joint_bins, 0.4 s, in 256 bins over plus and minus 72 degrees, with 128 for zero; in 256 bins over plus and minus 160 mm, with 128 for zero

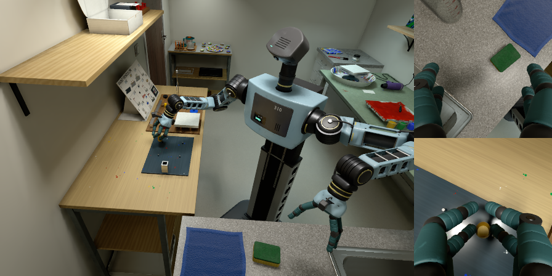R joints -27 38 36 122 -139 79 -77, 401 -495 84, 50 -17 -85, -31 -95 0, 7, tips 19 -13 130, 19 10 129, -19 18 131, -19 -17 131. L joints 59 109 -51 131 -86 67 -68, 402 390 239, 42 -4 -91, -9 -100 0, 112, tips 19 66 131, 19 -66 131, -19 -66 131, -19 66 131. Torso joints 791. Base. Camera 933 460 886, -55 -57 -60, -74 67 4

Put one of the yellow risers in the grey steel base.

138 133 111 127 128 126 127 17 128 128 128 128 128 128 128 128 128 128 128 128 128 128 128 128 128 128 128 255 128 128 128 128 128 128 128 128 128 128 128 128 128 128 128 128
